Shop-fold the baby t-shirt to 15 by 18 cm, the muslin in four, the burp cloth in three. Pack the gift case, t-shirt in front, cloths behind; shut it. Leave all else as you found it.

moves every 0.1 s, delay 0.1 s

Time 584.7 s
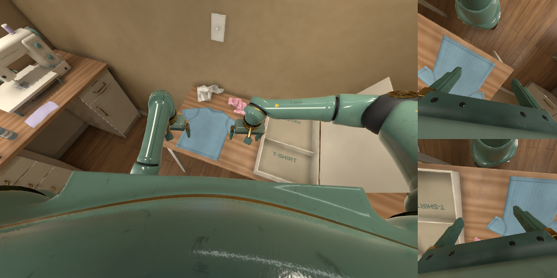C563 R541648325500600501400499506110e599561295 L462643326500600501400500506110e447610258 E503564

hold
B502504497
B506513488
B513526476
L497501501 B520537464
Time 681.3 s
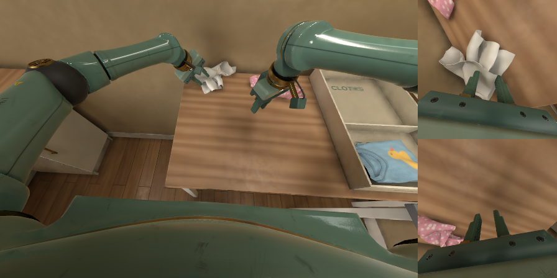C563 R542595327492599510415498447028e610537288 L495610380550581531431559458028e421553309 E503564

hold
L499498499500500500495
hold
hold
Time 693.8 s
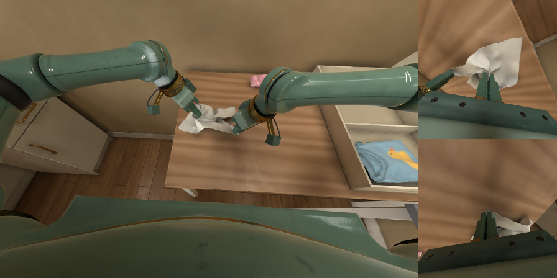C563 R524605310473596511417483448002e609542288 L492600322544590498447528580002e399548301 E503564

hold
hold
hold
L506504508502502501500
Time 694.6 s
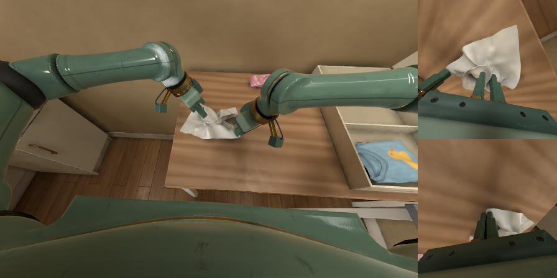C563 R525606309475596510416484448002e609541288 L495602326542591497450526582009e404549303 E503564

L500497500500500500519
L500498500500500500500
L499496500501501500500
L494491498503506503500
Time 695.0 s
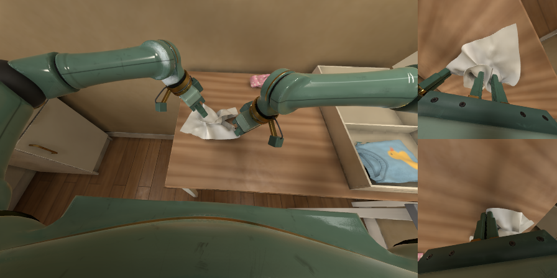C563 R525606309475596510416484448002e609541288 L495601326542591498450525583028e404549303 E503564

L490485497505511506500
L488482497506514508500
L488483498505513508500
L492489498503509505500
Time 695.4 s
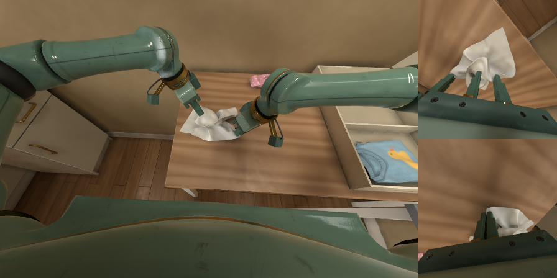C563 R525606309475596510416484448002e609541288 L490595325533594498463514592028e404543304 E503564

hold
hold
L500499500
hold
L500500500501500501500
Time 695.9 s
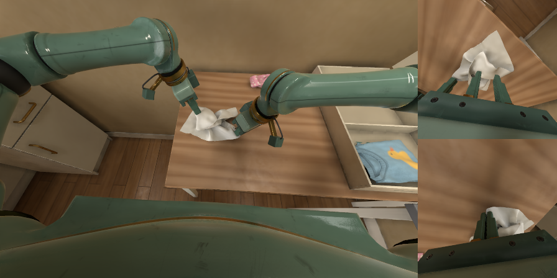C563 R525606309475596510416484448002e609541288 L490594325532595498466513593028e404542304 E503564

L497503498502506502500
L493506496502512504500
L490508494503515505500
L490508494503516505500
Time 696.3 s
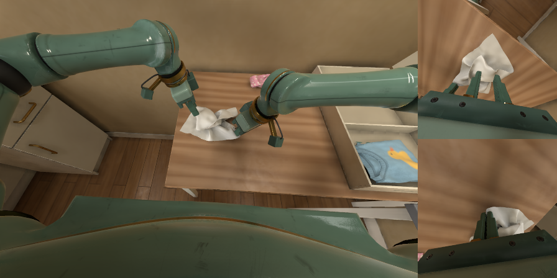C563 R525606309475596510416484448002e609541288 L487596324527596497478509597028e404542304 E503564

L490508494503517505500
L490508495503516505500
L490509495504516505500
L491508495504516504500
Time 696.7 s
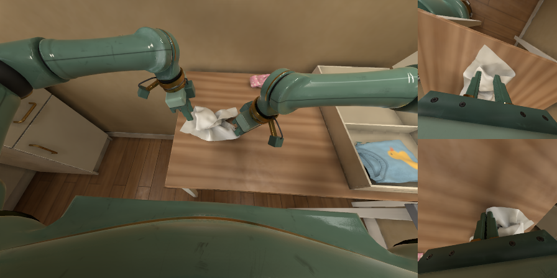C563 R525606309475596510416484448002e609541288 L483600322519598497501503600028e403543304 E503564

L491508494503516504500
L490508494503516505500
L490508495503516505500
L490508495503516505500
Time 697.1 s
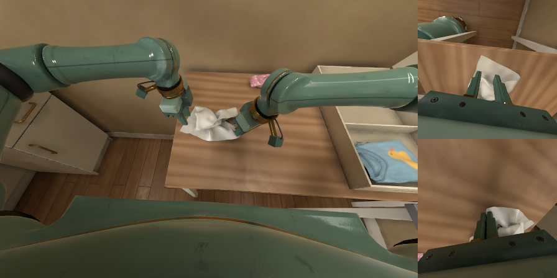C563 R525606309475596510416484448002e609541288 L479603320512599498525499597028e403545303 E503564

L490508495504516505500
L491508495504516505500
L495505496502510503500
L498502498
